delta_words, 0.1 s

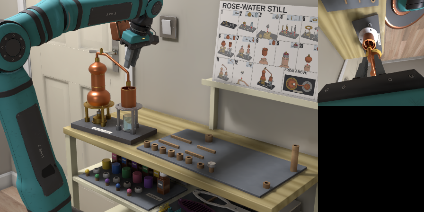R -99 327 1559, -27 94 21, -61 0 -79, 20. Camera 598, 0 29 96, 100 0 0

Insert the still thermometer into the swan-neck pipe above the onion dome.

R right 38 down 6 near 46 tipnear 1 tipright 1
